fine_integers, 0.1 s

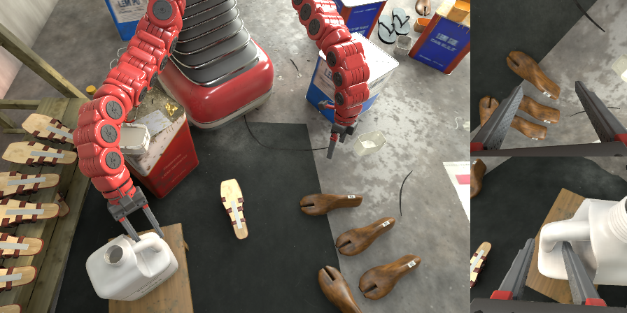R 655 -578 379, 64 -4 -77, -2 -100 4, 41. L 700 86 254, 19 -3 -98, -27 96 -8, 80. Camera 912 -485 1102, -40 27 -88, 57 82 -1
65455,-57787,37919,29184,-68,10511,4112,69984,8615,25429,-4133,29291,-811,8000

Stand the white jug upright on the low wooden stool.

62706,-57653,41264,29221,-108,10598,4112,69975,8624,25428,-4135,29291,-811,8000
